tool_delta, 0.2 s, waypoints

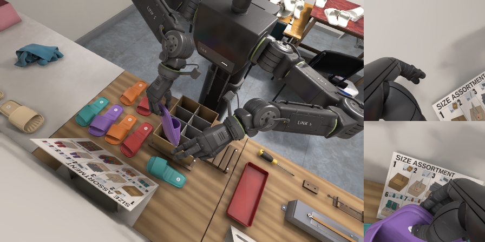R -3 506 335, 22 96 -14, -79 9 -61, 7, tips 13 30 104, 19 51 105, 5 50 104, -9 35 47, -18 35 42. L 65 464 199, -58 81 2, 62 43 66, 81, tips 13 10 103, 20 -89 105, 6 -89 105, -8 -34 55, -18 -32 50. Base. Camera 1690, 9 86 51, 99 -11 0

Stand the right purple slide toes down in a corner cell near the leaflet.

R488482504498486478493t501515494i499492497m499493497r500500500l500500500 L500500500t500500500i500500500m500500500r500500500l501500499 B500500500
